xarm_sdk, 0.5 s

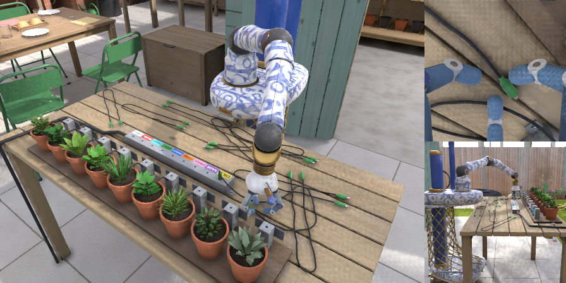R 550 387 19, 9 1 -100, 25 -97 1, 32, tips 0 -24 133, 21 12 133, -21 12 133. Base. Camera 1142 674 736, -64 -50 -58, -60 80 -1
arm.set_servo_cartesian([550.1, 386.5, 18.8, 179.6, -5.0, 14.3])
arm.set_gripper_position(192)
arm.move_thumb(0.0, -24.1, 132.6)
arm.move_index(21.2, 11.9, 132.8)
arm.move_middle(-20.6, 11.9, 132.7)
base.move(0.0, 0.0, 0.0)

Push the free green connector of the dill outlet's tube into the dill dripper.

arm.set_servo_cartesian([550.2, 386.0, 0.1, 179.3, -5.1, 13.8])
arm.set_gripper_position(196)
arm.move_index(21.1, 12.6, 133.0)
arm.move_middle(-20.1, 11.7, 132.7)
base.move(0.1, -0.1, 0.0)
